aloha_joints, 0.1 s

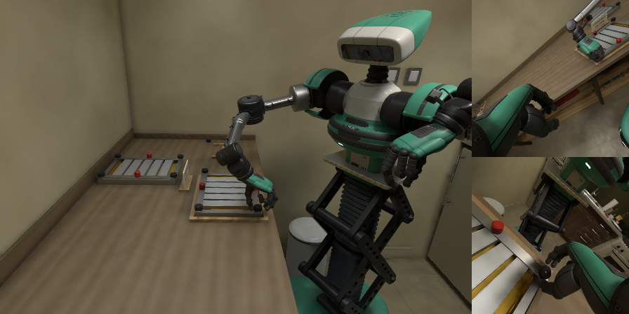R joints 82 25 -92 75 116 -93 -112, 424 -62 49, 0 1 -100, -94 34 0, 34, tips 15 22 124, 24 71 125, 6 72 125, -10 40 66, -21 39 59. L joints 70 115 -46 136 114 -62 -2, 327 311 284, -1 0 -100, -88 48 1, 16, tips 15 -31 125, 23 -61 126, 7 -62 126, -10 -40 66, -21 -39 59. Torso joints 302. Base. Camera 944 626 573, -49 -79 -38, -86 52 3
[1.224, 1.999, -0.799, 2.377, 1.995, -1.076, -0.029, 0.16, 0.015, -0.031, 0.125, 0.023, -0.061, 0.126, 0.007, -0.062, 0.126, -0.010, -0.040, 0.066, -0.021, -0.039, 0.059, 1.423, 0.437, -1.603, 1.306, 2.026, -1.625, -1.951, 0.36, 0.015, 0.022, 0.124, 0.024, 0.071, 0.125, 0.006, 0.072, 0.125, -0.010, 0.040, 0.066, -0.021, 0.039, 0.059, 0.302, 0.000, 0.000, 0.000]

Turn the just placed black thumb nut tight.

[1.224, 1.998, -0.800, 2.376, 1.996, -1.076, -0.029, 0.16, 0.015, -0.031, 0.125, 0.023, -0.061, 0.126, 0.007, -0.062, 0.126, -0.010, -0.040, 0.066, -0.021, -0.039, 0.058, 1.424, 0.432, -1.604, 1.301, 2.025, -1.632, -1.951, 0.36, 0.015, 0.022, 0.124, 0.024, 0.071, 0.125, 0.006, 0.072, 0.126, -0.010, 0.040, 0.066, -0.021, 0.039, 0.059, 0.302, 0.000, 0.000, 0.000]
